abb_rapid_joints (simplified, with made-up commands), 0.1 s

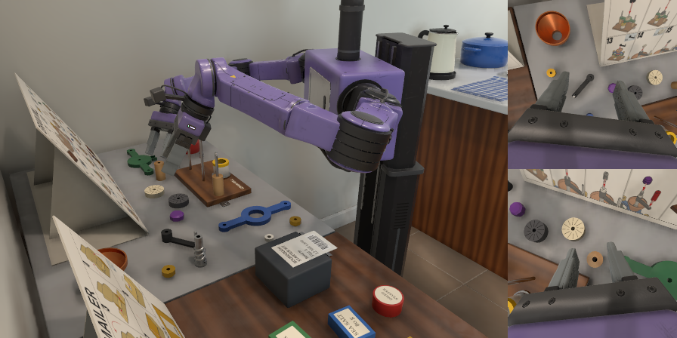R joints 78 44 101 96 -79 -65 -165, 605 -82 91, 37 49 -79, 80 -60 0, 46. L joints 107 65 89 114 -71 -97 -100, 548 262 215, 51 0 -86, 1 -100 0, 72. Torso joints 649. Base. Camera 489 1142 613, -13 -89 -44, -99 16 -2
T_ROB_R: MoveAbsJ [77.9,43.7,100.9,95.7,-78.9,-64.9,-165.2], v10, fine, tool0;
T_ROB_R: g_MoveTo 46.5;
T_ROB_L: MoveAbsJ [107.5,65.1,89.1,114.5,-70.8,-97.0,-99.9], v10, fine, tool0;
T_ROB_L: g_MoveTo 71.6;
Set_torso [648.5];
Set_base [0.0,0.0,0.0];

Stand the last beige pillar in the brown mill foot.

T_ROB_R: MoveAbsJ [76.6,43.4,100.2,95.1,-80.4,-63.1,-166.2], v60, fine, tool0;
T_ROB_L: MoveAbsJ [107.5,65.0,89.1,114.4,-70.7,-97.0,-99.9], v10, fine, tool0;
